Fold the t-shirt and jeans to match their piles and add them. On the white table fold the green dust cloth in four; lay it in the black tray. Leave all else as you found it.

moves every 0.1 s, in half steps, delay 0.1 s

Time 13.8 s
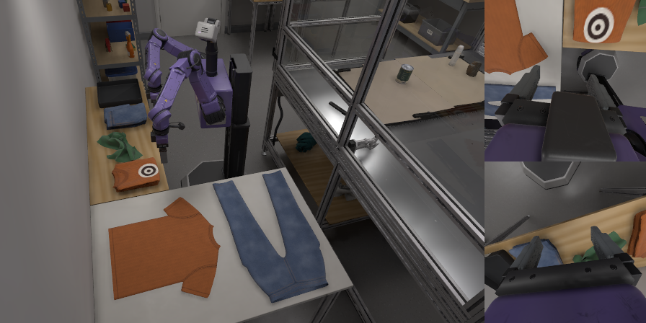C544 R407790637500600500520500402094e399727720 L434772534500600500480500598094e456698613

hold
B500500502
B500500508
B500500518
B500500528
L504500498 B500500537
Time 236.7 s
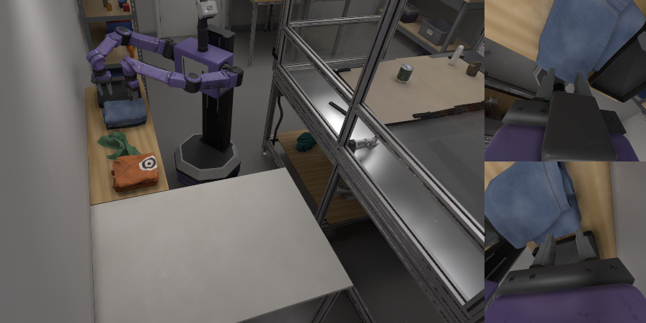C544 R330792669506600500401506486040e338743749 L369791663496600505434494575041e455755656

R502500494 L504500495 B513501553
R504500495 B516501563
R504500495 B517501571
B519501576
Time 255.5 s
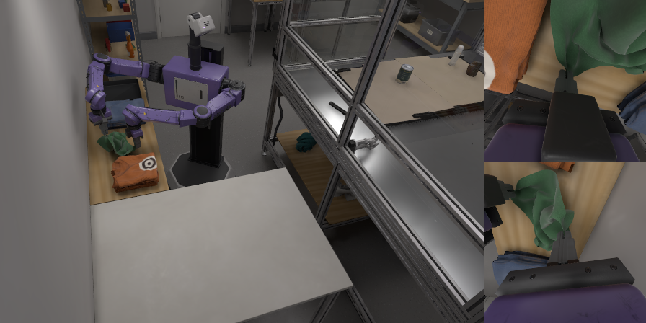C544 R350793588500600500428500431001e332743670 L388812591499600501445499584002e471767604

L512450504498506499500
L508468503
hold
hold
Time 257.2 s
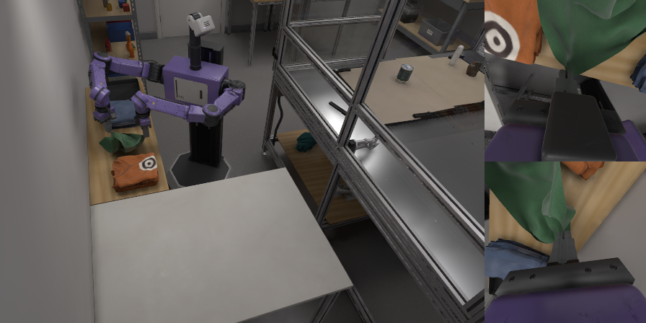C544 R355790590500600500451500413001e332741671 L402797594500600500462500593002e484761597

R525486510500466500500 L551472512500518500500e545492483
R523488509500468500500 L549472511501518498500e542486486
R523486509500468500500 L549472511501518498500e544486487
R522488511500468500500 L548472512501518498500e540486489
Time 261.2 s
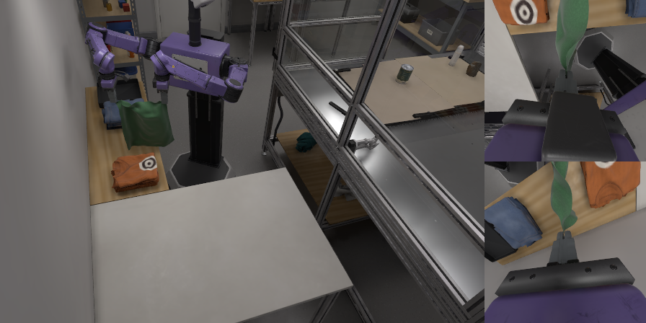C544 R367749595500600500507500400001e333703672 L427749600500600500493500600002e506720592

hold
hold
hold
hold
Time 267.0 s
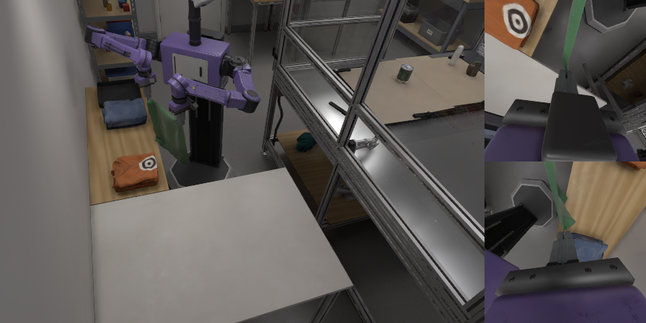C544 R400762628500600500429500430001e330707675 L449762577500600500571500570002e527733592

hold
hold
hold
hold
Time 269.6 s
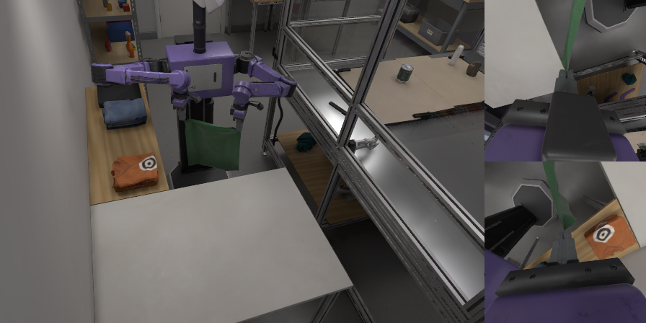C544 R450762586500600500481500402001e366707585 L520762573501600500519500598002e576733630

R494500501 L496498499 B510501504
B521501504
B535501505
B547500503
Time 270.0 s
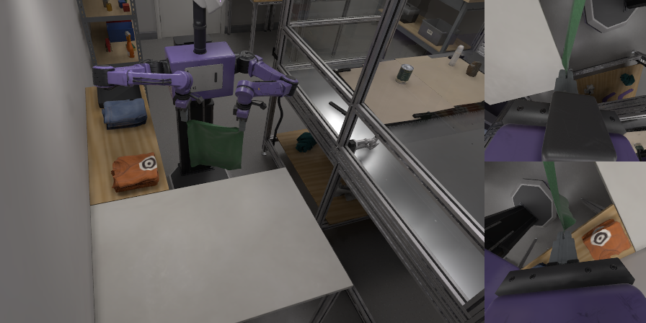C544 R453762582501600500484500401001e371707576 L523761570501600499516501599002e579733625

L504506491 B557500504
B563500507
B567500510
B568500510
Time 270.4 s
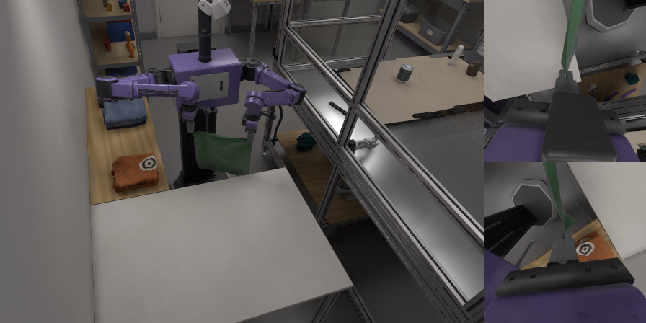C544 R463762562500600500485500401001e379707557 L533762552501600500514500599002e586733611

B566500511
B562500511
B554500509
B545500508
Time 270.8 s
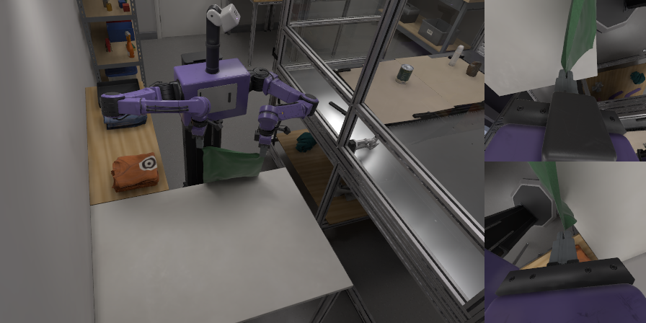C544 R478762534500600501489501401001e395707524 L548762526501600500511500599002e600733585

B532500506
B519500504
hold
hold
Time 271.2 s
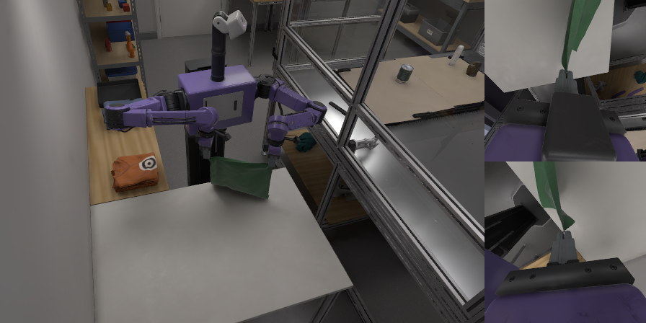C544 R483762523500600501490501400001e399707515 L554762516500600500510500600002e604733578

hold
hold
hold
hold
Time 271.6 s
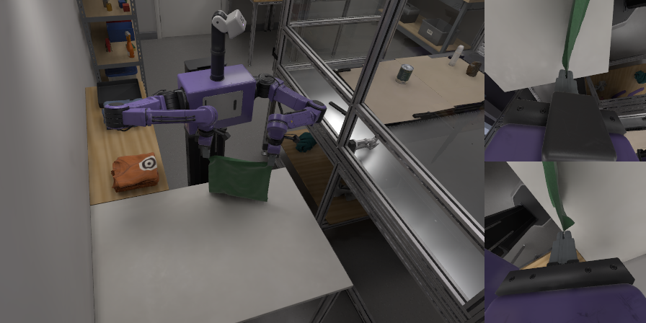C544 R483762524500600500490500400001e399707515 L553762517501600500510500600002e604733578

hold
hold
hold
hold
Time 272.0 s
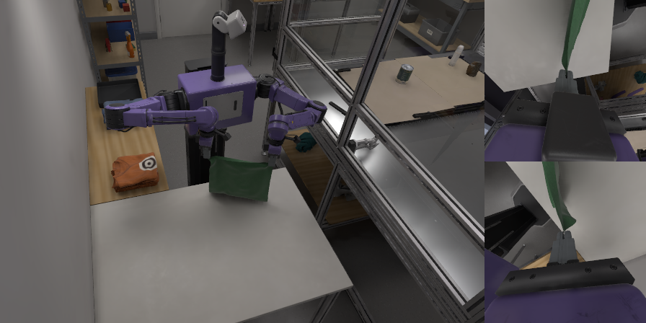C544 R483762524500600500490500400001e400707515 L554762517501600500510500600002e604733579

hold
hold
hold
hold
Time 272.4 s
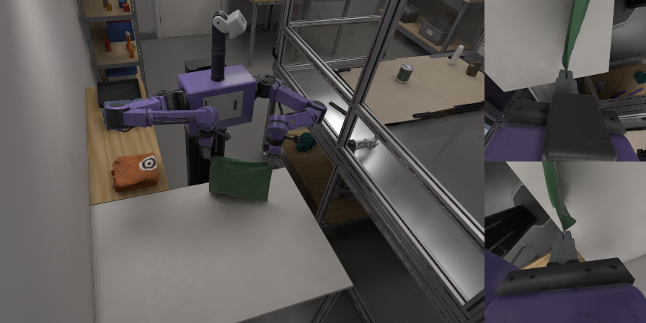C544 R483762524500600500490500400001e400707515 L554762517501600500510500600002e604733579

hold
hold
hold
hold
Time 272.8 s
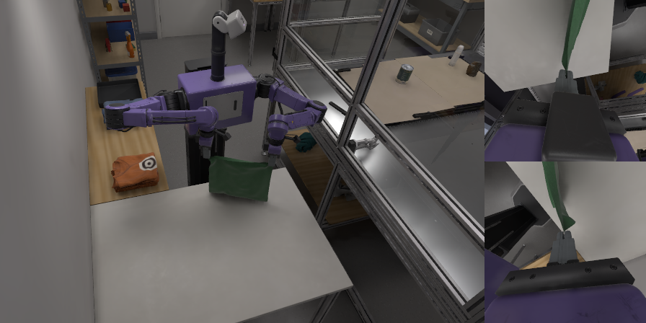C544 R483762524500600500490500400001e400707515 L554762517501600500510500600002e604733579

hold
hold
R497510483 L497510483
R496522465497500500500 L496522465497500500500
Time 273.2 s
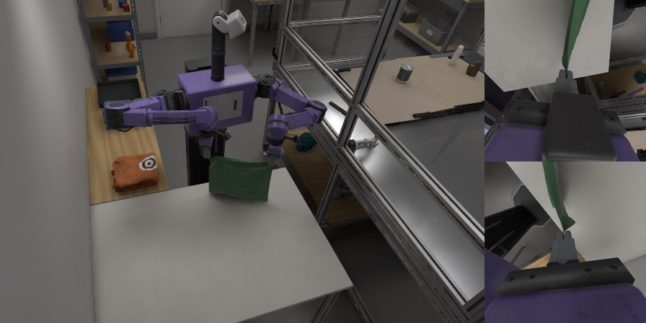C544 R483762524500600500490500400001e400707515 L554762517501600500510500600002e604733578

R495530449494500501500 L494532451494500501500
R494534446 L494536446
R496534448494500501500 L496536448494500501500
R495534452494500501500 L496536450494500501500e470540476
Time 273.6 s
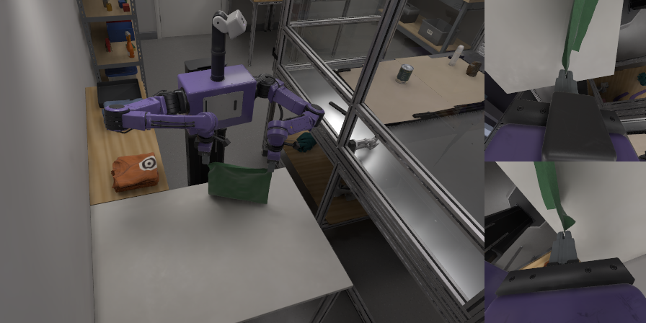C544 R483766517500600499490499400001e399709515 L553766510500600498510502600002e601737575

R495536452494500501500 L495536452494500501500e471540479
R494536451494500501500 L495538452494500501500e470542481
R494538451494500501500 L495538452494500501500e470540483
R494538454494500501500 L495538452493500500500
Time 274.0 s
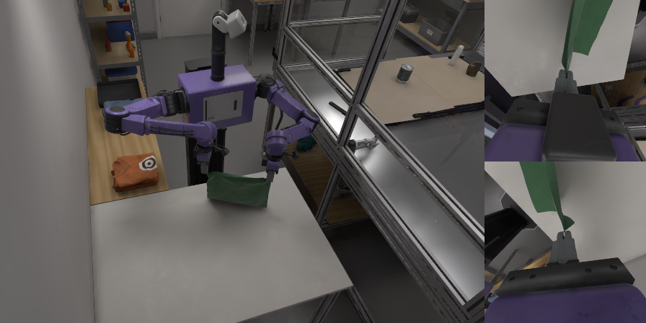C544 R482773508499600496490496401001e399712514 L552773501499600496510504599002e595745570

R496538455493500500500 L496538455493500500500
R494538456 L497540456493500500500
R494540456494500501500 L496540458494500501500
R494542456494500501500 L496542458494500501500
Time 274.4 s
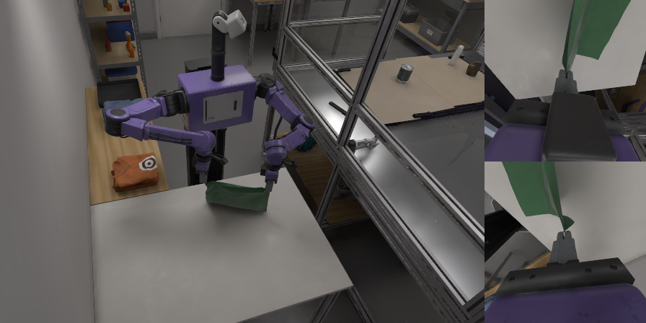C544 R481779501499600493490493401001e399713513 L551779494499600493510507599002e591749568

R496542458494500501500 L496542458494500501500e468528487
R495544459494500501500 L496544458493500500500e467530488
R497544460494500501500 L497544460
R495546462494500501500 L497544460493500500500
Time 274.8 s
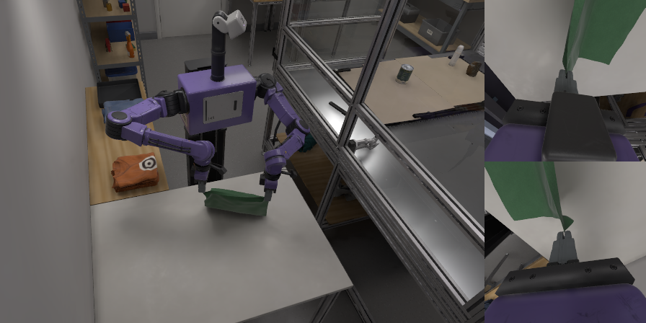C544 R480787493499599490490490401001e400716512 L551787486499599490510510599002e584754566

R495546462494500501500 L495546462
R496544465 L497544463494500501500
R496530475496500499500 L499530474
L499514487
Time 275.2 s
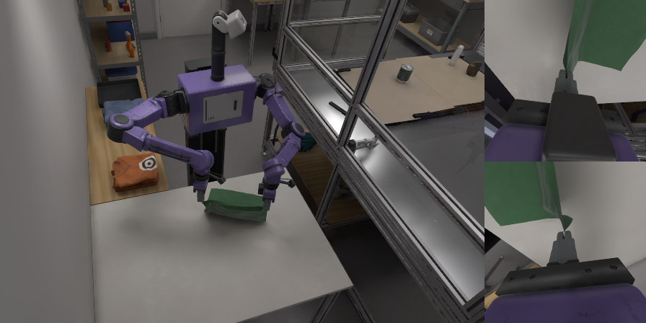C544 R480794487498599487490487401001e401718511 L550794480498599488510513599002e580756564

L500504497
hold
hold
hold
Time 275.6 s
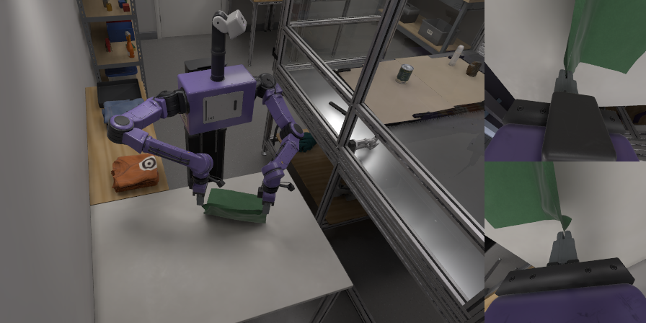C544 R479796486499599486490486401001e401719511 L550796479498599486510514599002e579756564

hold
R500500500
R500500503 L500498503
R503498517 L503498517498500499500e513512512
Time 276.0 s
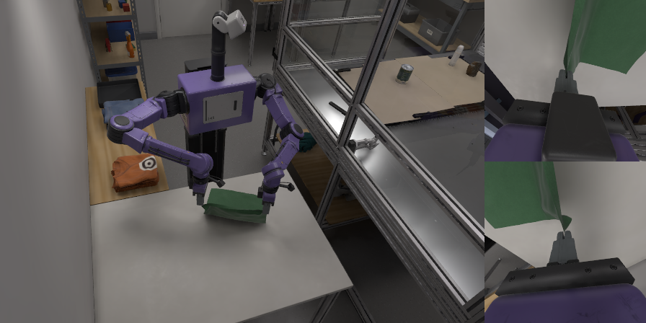C544 R479796485499599486490486401001e401719511 L550796479498599486510514599002e579756564

R504498535497500500500 L505500534497500500500e528520526
R507496552 L508500547496502499500e540526537
R507496559496502502500 L510498554e543522539
R508498560496502502500 L510500554497502500500
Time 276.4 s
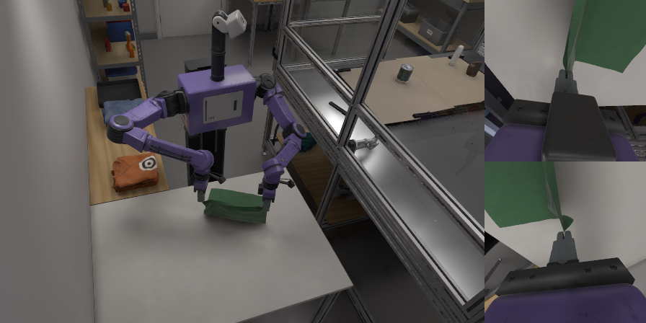C544 R480796493498599485490484402001e401719511 L551796485499599484511516598002e585760569

R507500559497502500500 L510500554497502500500
R507504559497502500500 L510506554497502500500
R505508561497502500500 L509508556497502500500
R507518562496502502500 L509518559497502500500e535522547
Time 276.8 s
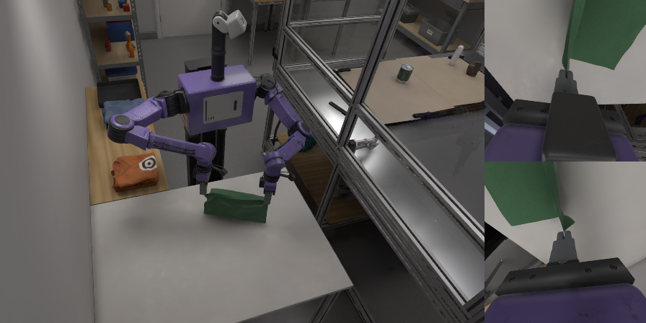C544 R481796501498598483489483402001e402718511 L552796493498598482511518598002e591762574

R507526562496502502500 L509524559497502500500e531526552
R507532559496502499500 L509530556497502500500e528528553
R505534558496502499500 L510534554497502500500e527524554
R505536555 L510536551e525522550
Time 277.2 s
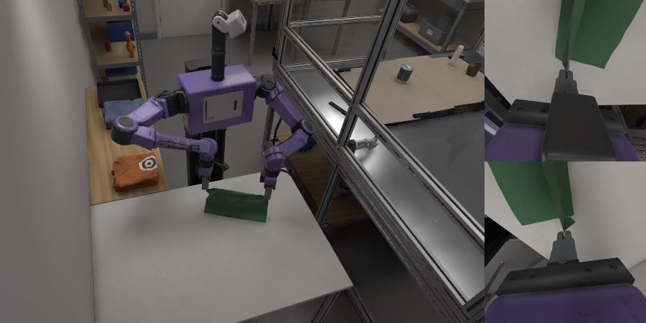C544 R483801513498598480487480403001e406719508 L554801504497598480513520597002e597766585

R506536554 L509536549e522520548
R505540551 L509538546e517518545
R505542548 L508542543
R504544545 L508544540
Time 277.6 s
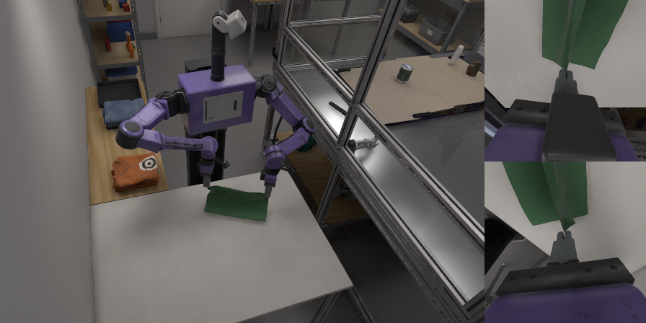C544 R484807521498598479487479403001e412722505 L555807512497598480513521597002e601770592

R504546542 L507546537
R503534530 L506534526
R501520516
L502506504
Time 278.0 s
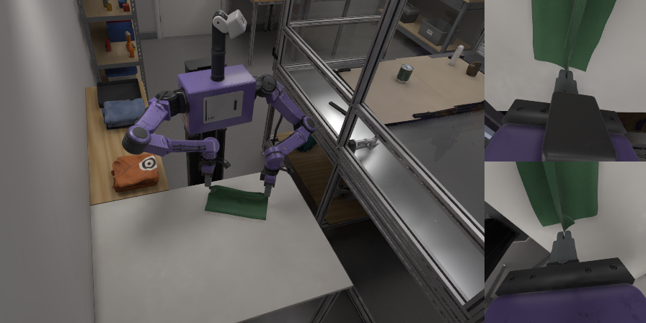C544 R485813527498598479487479403001e417725504 L555813517497598480513520597002e602771597

hold
hold
L503500500
R499506504 L504506505
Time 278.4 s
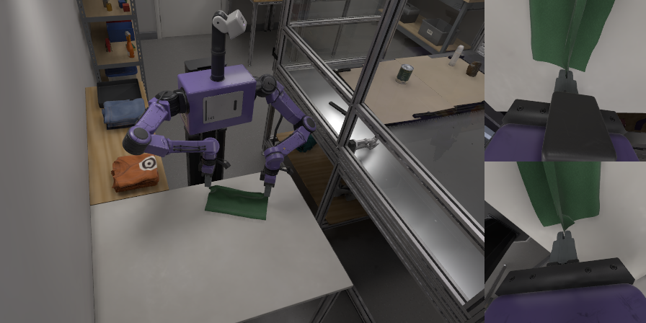C544 R484814527498598479487479403001e418726503 L555814517497598480513520597002e602771598

R499518514e512518497 L505518514e502512518
R500532524 L504532522e502516528
R501538530 L506540526e501518533
R502540531 L506540526
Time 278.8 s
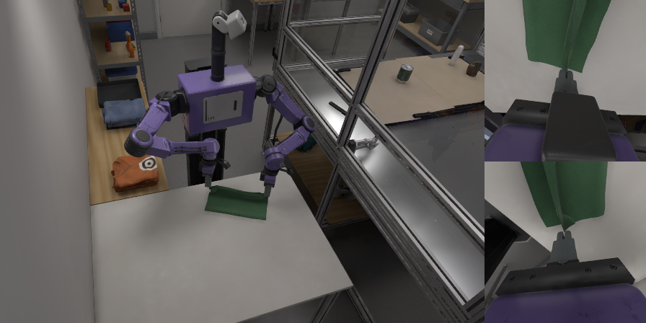C544 R485817529498598479487479403001e419728503 L556817519497598480513520597002e602773600

R502540531 L506540526
R501540530 L505538524
R500540527 L505538524
R499534522 L505532521
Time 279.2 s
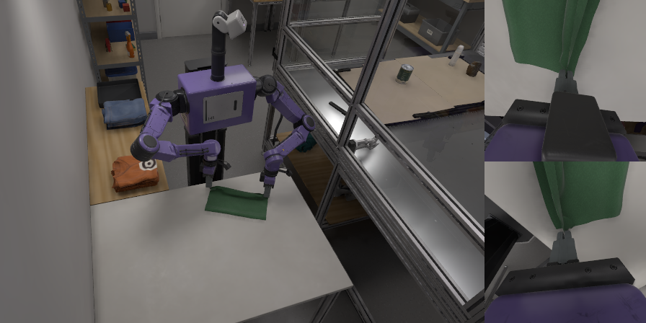C544 R485824535498598479487479403001e426734502 L556824524497598480513520597002e603775606

R499522514 L503520512498500499500
hold
hold
hold
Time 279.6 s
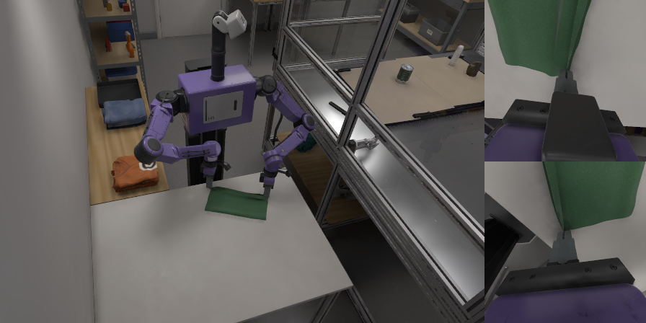C544 R486827537498598479487479403001e428736501 L556827526497598479513521597002e604775608

R497500500500500503510 L503500502500500500510
R498500503499500502518 L505500504500500500518
R500500507 L504500508
R502498511500500500504 L502498511500500500504e500504510
R503496517 L500496517
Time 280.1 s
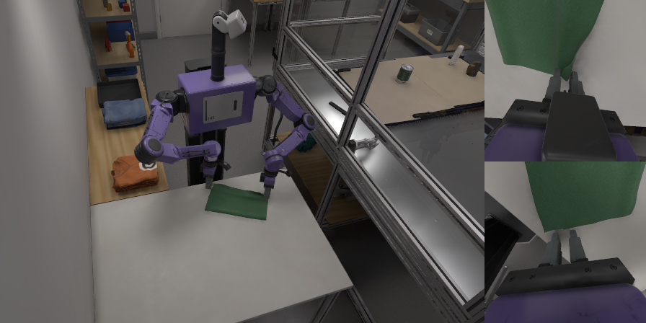C544 R485827537497598479487479403019e428736501 L557827527497598479513521597020e604775609

R504492522500500500504 L502490521500500500504
R504480525500500500500 L502482524
R502468524500500500506 L505468524500500500506
R502448514 L502450514
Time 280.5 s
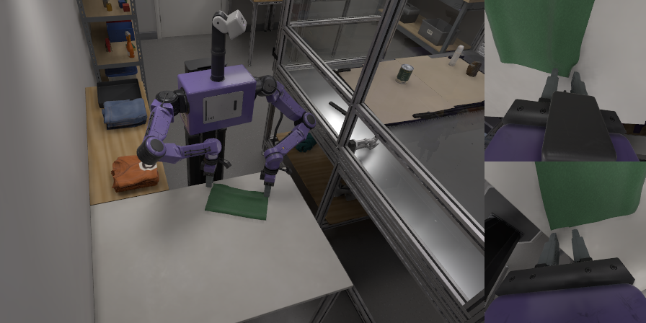C544 R486825541497598479487479403033e431736501 L557825530497598479513521597034e606773612

R501440506 L501438506e512480494
R500450500 L498450499
R498474499
hold
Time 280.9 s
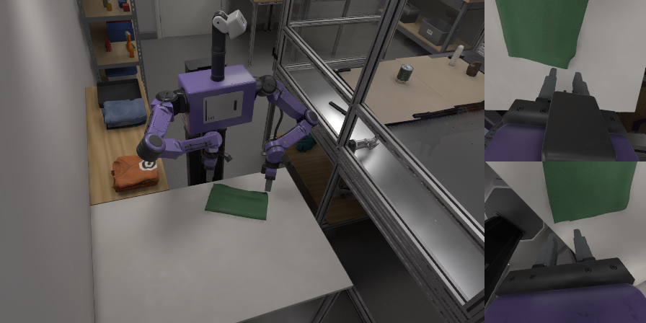C544 R486816543498598479487479403033e430731501 L558816531497598479513521597034e607771611

hold
hold
R510510497506502499503 L484510501506500499497
R517522497511502498504 L469522502510500497496
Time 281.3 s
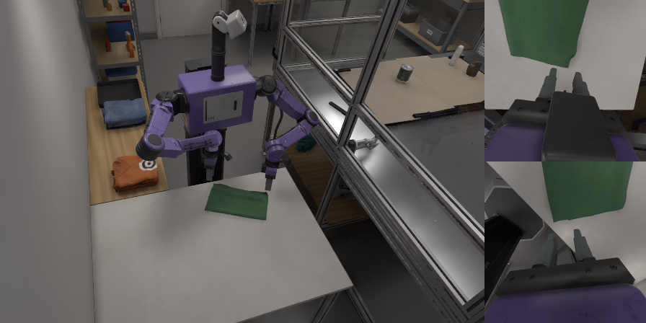C544 R486816542497598480487480403036e430731501 L557816531497598480513520597032e607771611

R525532496517502497500 L457532501514502498500
R527534497517502497500 L454536502514502498500
R528534496517502497500 L454534502516502499500e468524462
R525534496515502496500 L458534504514502498500
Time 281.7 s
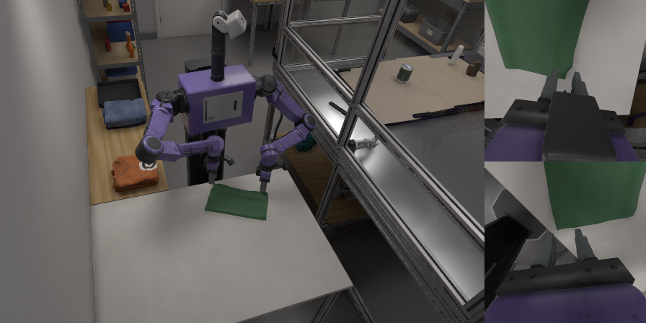C544 R490821542498599488486488402037e429734501 L551821532498599487514513598030e604773605

R518534498511500498500 L469534505511502498500
R508532499507500497503 L483534503506500499497
R503528500 L494528501
R500524500 L500524500
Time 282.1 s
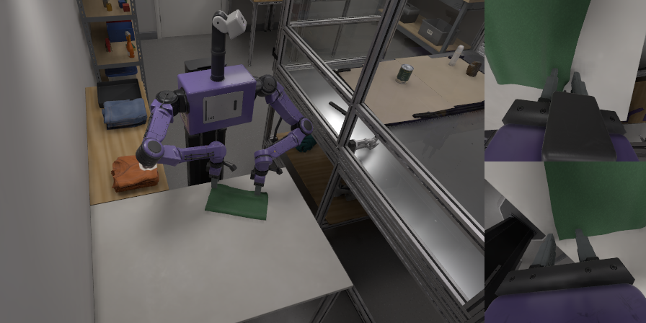C544 R493827541499600494485494401040e429740502 L546827532499600493515507599027e600777601

R502516501 L500516500
R500510500 L500510500
hold
hold
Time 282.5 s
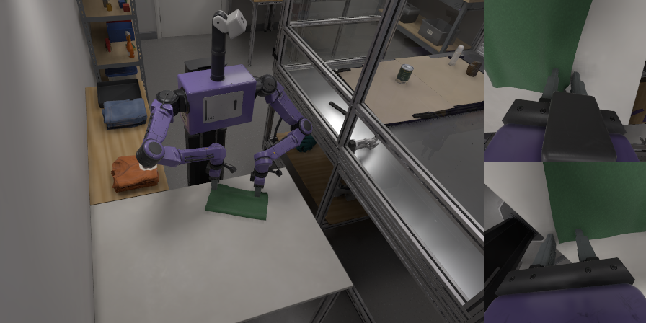C544 R493829541500600494485494401040e429741502 L546829532499600493515507599027e599777601

R500504497500500500495 L498504499500500500497
R498504496499500502490 L500504497500500500494
R499504492 L499504494
R498504489499500502492 L499504492499500502495
